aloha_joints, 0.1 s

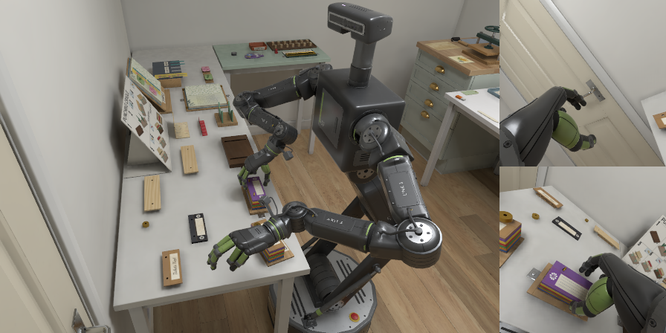R joints 64 26 -94 135 24 -106 103, 340 -34 71, 3 4 -100, 100 -2 3, 60, tips 15 9 125, 24 84 126, 6 84 125, -10 40 66, -21 39 59. L joints 41 76 -61 123 -13 -63 96, 526 386 179, 64 22 -73, -69 -24 -68, 60, tips 15 -9 124, 24 -84 125, 6 -84 125, -10 -40 66, -21 -39 60. Torso joints 464. Base. Camera 602 979 927, -19 -78 -60, -97 23 1
[0.711, 1.334, -1.057, 2.151, -0.222, -1.103, 1.679, 0.63, 0.015, -0.009, 0.124, 0.024, -0.084, 0.125, 0.006, -0.084, 0.125, -0.010, -0.040, 0.066, -0.021, -0.039, 0.060, 1.111, 0.446, -1.632, 2.353, 0.423, -1.842, 1.799, 0.63, 0.015, 0.009, 0.125, 0.024, 0.084, 0.126, 0.006, 0.084, 0.125, -0.010, 0.040, 0.066, -0.021, 0.039, 0.059, 0.464, 0.000, 0.000, 0.000]

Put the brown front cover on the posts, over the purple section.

[0.712, 1.335, -1.056, 2.152, -0.220, -1.104, 1.677, 0.63, 0.015, -0.009, 0.124, 0.024, -0.085, 0.125, 0.006, -0.084, 0.125, -0.010, -0.040, 0.066, -0.021, -0.039, 0.060, 1.168, 0.453, -1.570, 2.395, 0.512, -1.885, 1.788, 0.63, 0.014, 0.008, 0.125, 0.024, 0.084, 0.126, 0.006, 0.084, 0.125, -0.010, 0.040, 0.065, -0.021, 0.039, 0.060, 0.464, 0.000, 0.000, 0.000]
